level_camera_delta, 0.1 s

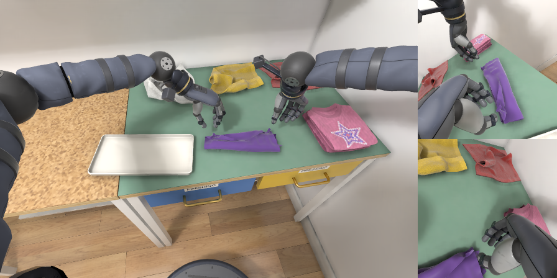R 219 469 453, -17 97 -15, 63 22 74, 21, tips 15 29 124, 21 65 125, 4 65 125, -13 65 122, -27 67 109. L 3 472 432, 10 98 -14, -99 9 -10, 21, tips 15 -29 125, 21 -64 126, 4 -65 125, -13 -65 122, -28 -67 109. Base. Head 5 52. Camera 1346, 0 79 62, 100 0 0

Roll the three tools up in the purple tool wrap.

R493505497507484500501t500500500m500500500r500500500l500500500 L506506500504500503500t500500500i500500501m500499500r500500500l501500500 B500500500
